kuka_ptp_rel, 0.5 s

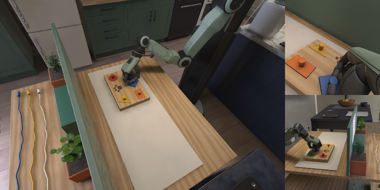R joints 44 17 108 24 -94 -10, 547 -291 54, 7 23 -97, 94 -35 -2, 8, tips 22 36 129, 24 72 130, 8 54 78, -13 51 69. Torso joints 633. Base. Camera 1073 103 748, -54 -32 -78, -57 82 6

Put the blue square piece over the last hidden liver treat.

PTP_REL {A1 -0.05, A2 -0.22, A3 -0.52, A4 -0.05, A5 0.69, A6 -0.28}
GRIP(0.0)
